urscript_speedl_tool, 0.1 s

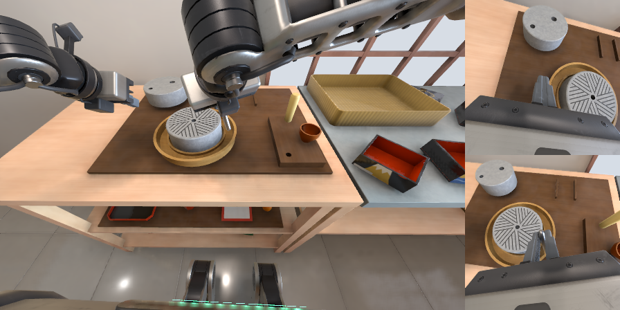R -26 181 318, -9 70 71, 95 -16 28, 12. L -260 212 372, 6 71 70, 100 -2 -6, 0. Base. Camera 342, 0 75 66, 100 0 0

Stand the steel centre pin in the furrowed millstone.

speedl(in_tool([0.062, -0.067, 0.026, -0.16, 0.55, 0.34]), a=5) # right
rq_move(255) # right
speedl(in_tool([0.000, 0.000, 0.000, 0.00, 0.00, 0.00]), a=5) # left
rq_move(255) # left
set_base([0.000, 0.000, 0.00])
